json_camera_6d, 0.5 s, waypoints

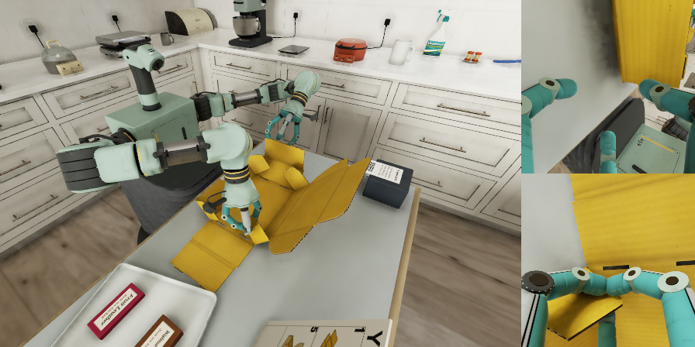R -40 147 618, 10 90 41, -27 -38 89, 1, tips 0 -8 131, 6 2 131, -10 4 133. L 65 -124 859, -46 89 -5, -2 -7 -100, 70, tips 0 43 145, 37 -22 146, -38 -22 145. Base. Camera 555, -1 -76 -64
{"right": {"position": [-0.040, 0.147, 0.618], "rotation": [-0.958, 0.197, -0.207, -0.269, -0.377, 0.886], "gripper": 0.001, "thumb": [0.000, -0.008, 0.131], "index": [0.006, 0.002, 0.131], "middle": [-0.010, 0.004, 0.133]}, "left": {"position": [0.065, -0.124, 0.859], "rotation": [0.887, 0.459, -0.051, -0.023, -0.066, -0.998], "gripper": 0.070, "thumb": [0.000, 0.043, 0.145], "index": [0.037, -0.022, 0.146], "middle": [-0.038, -0.022, 0.145]}, "base": [0.000, 0.000, 0.000]}

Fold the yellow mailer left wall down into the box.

{"right": {"position": [-0.035, 0.148, 0.640], "rotation": [-0.996, 0.037, 0.079, 0.067, -0.262, 0.963], "gripper": 0.007, "thumb": [0.000, 0.005, 0.119], "index": [-0.012, -0.004, 0.115], "middle": [0.014, -0.009, 0.109]}, "left": {"position": [0.065, -0.124, 0.859], "rotation": [0.887, 0.458, -0.050, -0.023, -0.066, -0.998], "gripper": 0.070, "thumb": [0.000, 0.043, 0.146], "index": [0.038, -0.022, 0.145], "middle": [-0.038, -0.022, 0.145]}, "base": [0.000, 0.000, 0.000]}
